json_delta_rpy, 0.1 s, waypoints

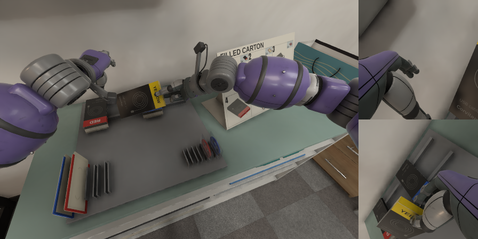R 555 -87 170, 24 93 -28, 61 -37 -70, 8, tips 15 35 124, 23 58 125, 7 59 125, -10 43 56. L 618 68 225, 56 11 -82, -78 42 -47, 96, tips 15 10 124, 24 -104 125, 7 -104 125, -10 -40 66. Base. Head -19 49. Camera 167 -25 488, 62 -21 -76, -32 -95 0

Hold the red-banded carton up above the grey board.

{"right": {"position": {"x": -30.5, "y": -42.0, "z": -22.1}, "rotation": {"roll": -8.3, "pitch": -1.6, "yaw": -3.9}, "grip": 0.00, "thumb": {"thumb_x": 2.1, "thumb_y": 20.3, "thumb_z": -8.0}, "index": {"index_x": -1.6, "index_y": -10.0, "index_z": -3.7}, "middle": {"middle_x": -0.7, "middle_y": -9.1, "middle_z": -4.1}, "ring": {"ring_x": 0.0, "ring_y": 0.0, "ring_z": -0.1}}, "left": {"position": {"x": 14.6, "y": 18.3, "z": -0.6}, "rotation": {"roll": 2.6, "pitch": 4.0, "yaw": -7.9}, "thumb": {"thumb_x": 0.5, "thumb_y": 0.1, "thumb_z": -0.1}, "index": {"index_x": 0.3, "index_y": -0.1, "index_z": 0.0}, "middle": {"middle_x": 0.0, "middle_y": 0.8, "middle_z": -0.1}, "ring": {"ring_x": 0.0, "ring_y": 0.0, "ring_z": -0.3}}, "base": {"forward": 0.0, "left": 0.5, "turn_left": 0.0}, "head": {"pan": 0.0, "tilt": -0.5}}
